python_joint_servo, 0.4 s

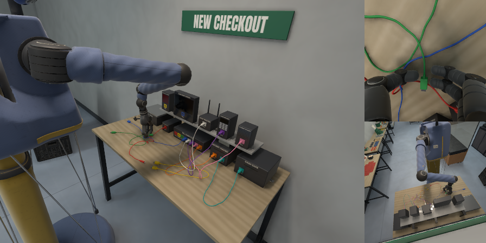R joints 83 17 -115 102 -72 -19 142, 660 -33 18, 10 -14 -99, 83 56 0, 24, tips 0 -25 158, 15 21 160, -15 21 160. Torso joints 834. Base. Camera -145 -1050 787, 68 58 -45, 67 -74 6
arm.servo_j([1.451, 0.297, -2.010, 1.784, -1.262, -0.323, 2.483])
arm.gripper.move(0.024)
arm.move_thumb(0.000, -0.025, 0.158)
arm.move_index(0.015, 0.021, 0.160)
arm.move_middle(-0.015, 0.021, 0.160)
torso.move(0.834)
base.move(0.000, 0.000, 0.000)

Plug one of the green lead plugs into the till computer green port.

arm.servo_j([1.445, 0.294, -2.011, 1.777, -1.259, -0.326, 2.479])
arm.gripper.move(0.021)
arm.move_thumb(0.000, -0.022, 0.158)
arm.move_middle(-0.015, 0.022, 0.160)
